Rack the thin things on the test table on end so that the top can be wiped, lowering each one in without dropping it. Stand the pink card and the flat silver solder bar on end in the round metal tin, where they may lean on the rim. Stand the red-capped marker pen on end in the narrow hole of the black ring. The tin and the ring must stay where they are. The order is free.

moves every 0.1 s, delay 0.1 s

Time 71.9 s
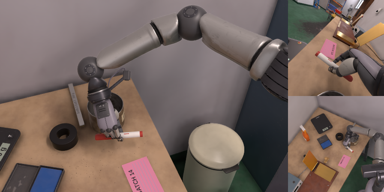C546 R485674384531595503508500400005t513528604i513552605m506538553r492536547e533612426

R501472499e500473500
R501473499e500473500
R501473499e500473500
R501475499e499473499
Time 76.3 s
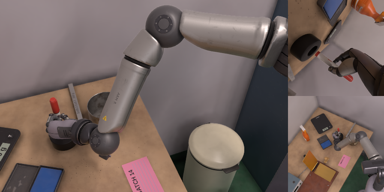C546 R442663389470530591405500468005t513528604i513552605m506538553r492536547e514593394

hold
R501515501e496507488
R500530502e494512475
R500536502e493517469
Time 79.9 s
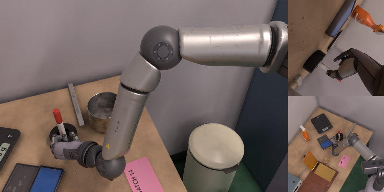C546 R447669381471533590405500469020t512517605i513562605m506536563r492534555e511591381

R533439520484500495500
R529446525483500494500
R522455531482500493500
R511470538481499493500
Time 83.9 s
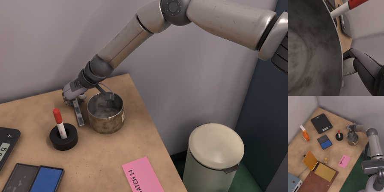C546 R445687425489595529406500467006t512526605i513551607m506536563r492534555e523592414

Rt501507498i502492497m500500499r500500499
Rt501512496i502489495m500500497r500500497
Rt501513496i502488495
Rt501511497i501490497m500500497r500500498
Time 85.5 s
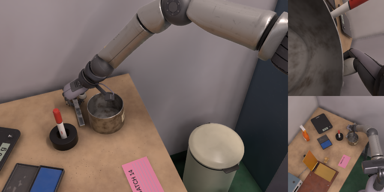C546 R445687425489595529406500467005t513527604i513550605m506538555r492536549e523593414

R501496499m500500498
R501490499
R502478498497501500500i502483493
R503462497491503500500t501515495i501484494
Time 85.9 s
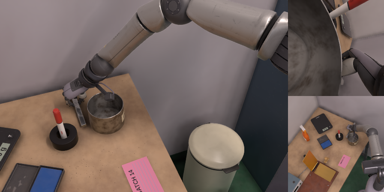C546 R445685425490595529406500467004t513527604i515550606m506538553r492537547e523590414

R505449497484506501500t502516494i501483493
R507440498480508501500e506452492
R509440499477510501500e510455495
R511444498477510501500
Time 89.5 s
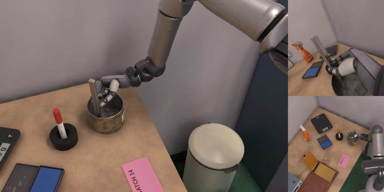C546 R468662402457532416411500546004t513527604i514550606m506538553r492537547e530580420

hold
hold
hold
Rt502513496i501487495
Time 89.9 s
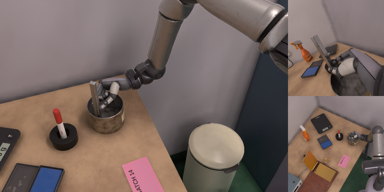C546 R468664402457532416411500546004t514527604i514550606m506538553r492537547e530582421

Rt501504499i500496499
Rt500499500i500501500
Rt500498500i501502500
Rt500497500i500503500
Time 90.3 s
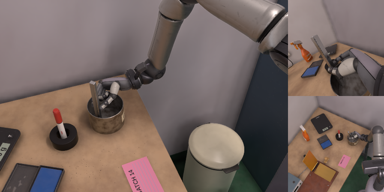C546 R468664402457532416411500546007t514525605i514552606m506538553r492537547e530582421

Rt500496500i500504500
Rt500494500i500507500m500499504r500498503
Rt499496500i499506500m500498506r500499504
Rm500499506r500499504
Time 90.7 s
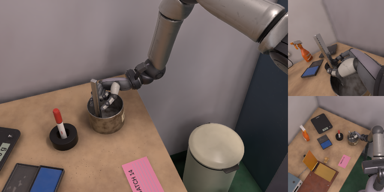C546 R468664402457532416411500546015t513520605i513559606m506536556r492535550e530582421

Rm499500505r500499505
Rm499501504
Rm500500502r500499503
Ri500499500m500500502
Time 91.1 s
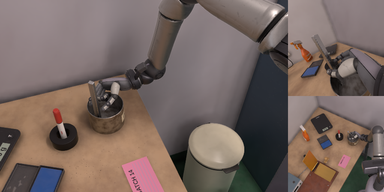C546 R468664402457532416411500546017t513519605i513560606m505536561r492534555e530582421

hold
hold
hold
hold
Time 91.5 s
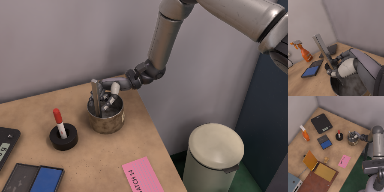C546 R468664402457532416411500546016t513519605i513560606m505536562r492534555e530582421

hold
hold
hold
hold
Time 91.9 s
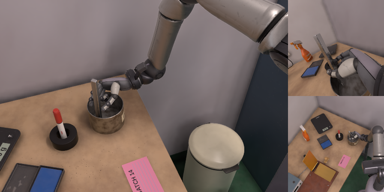C546 R468664402457532416411500546016t513519605i513560606m505536562r492534555e530582421

hold
hold
hold
hold
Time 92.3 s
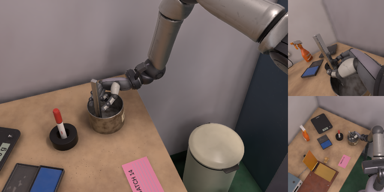C546 R468664402457532416411500546016t513519605i513560606m505536562r492534555e530582421

hold
hold
hold
hold
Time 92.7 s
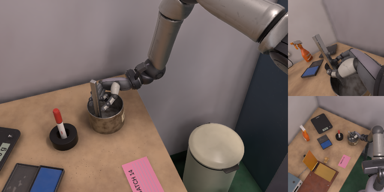C546 R468664402457532416411500546016t513519605i513560606m505536562r492534555e530582421

hold
R508497515
R516494531
R523491544
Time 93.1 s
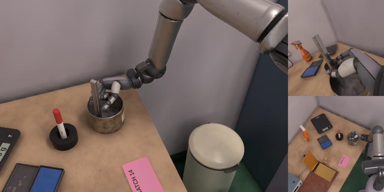C546 R470663405457532416411500546016t513519605i513560606m505536562r492534555e530582421

R524490546
R518492534
R510495519
R504497507
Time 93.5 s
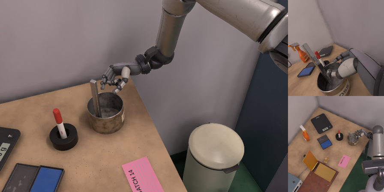C546 R476661417457532416411500546016t513519605i513560606m505536562r492534555e530581421

hold
hold
hold
R511501494505495502500t500502500i500498500
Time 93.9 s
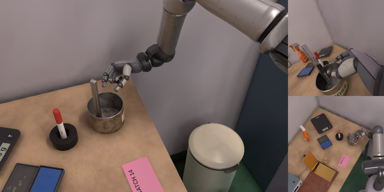C546 R477661418457532416411500546016t513519605i513560606m505536562r492534555e530581421

R522503488511490504500
R531504484516486506500e499495497
R534504481518485506500
R532505478519484507500
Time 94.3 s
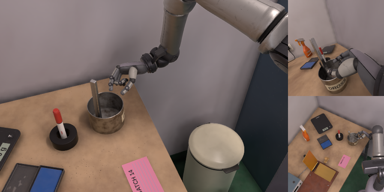C546 R485662414465542416406490534013t513521605i513558606m505536562r492534555e530580420

R528506474519484507500
R522507469519484507500
R516507462519484506500
R509507456519484506500
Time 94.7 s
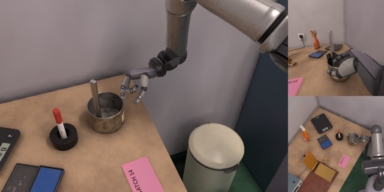C546 R492665405476557422403478514013t513521605i513558606m505536562r492534555e528577416

R504508451519484506500
R501509448519484506500e493490484
R500509447519484506500
R500509446519484506500
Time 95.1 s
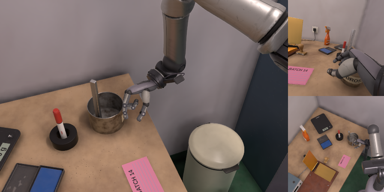C546 R493668392483570430404472495013t513521605i513558606m505536562r492534555e526574412

R500509446519483507500
R500509446519483507500
R499510447519484507500
R498510449519484506500
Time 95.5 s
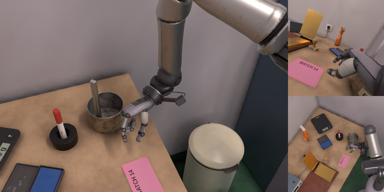C546 R493672374489583446410469469013t513521605i513558606m505536562r492534555e522571404

R497511452519484506500
R494512456519484506500
R492513460519484506500
R488514465519484506500
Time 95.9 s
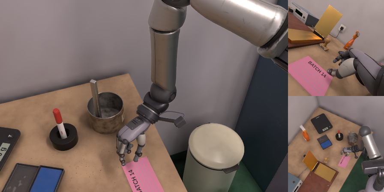C546 R491676361492591461418471451013t513521605i513558606m505536563r492534555e519570396

R486515469518484507500
R484516471518484507500
R485515473517485507500
R489511480513489505500
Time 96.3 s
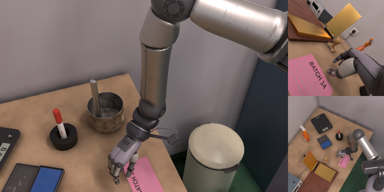C546 R486682351490598480432479430013t513521605i513558606m505536563r492534555e515571380

hold
hold
hold
hold
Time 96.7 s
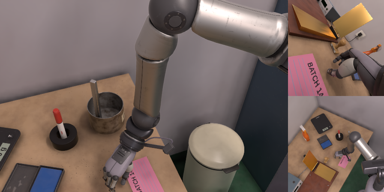C546 R484683349489598486436482425013t513521605i513558606m505536563r492534555e515572376

R501505501501500500500
R503511502
R512511505
R522507508
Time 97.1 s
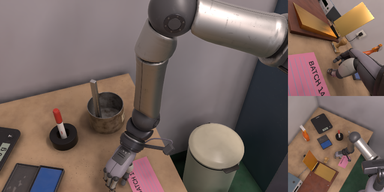C546 R485686349489599487436483425013t513521605i513558606m505536563r492534555e514574375

R530502511
R534500512
R535500512
R535500512t500498500
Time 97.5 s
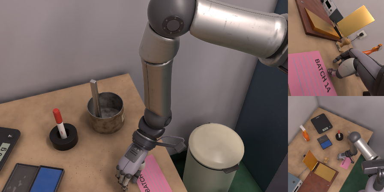C546 R493687352489599487436483425012t513522604i513558606m505536563r492534555e514574376

R534500512
R533500511
R527500509t500497500
R520499506
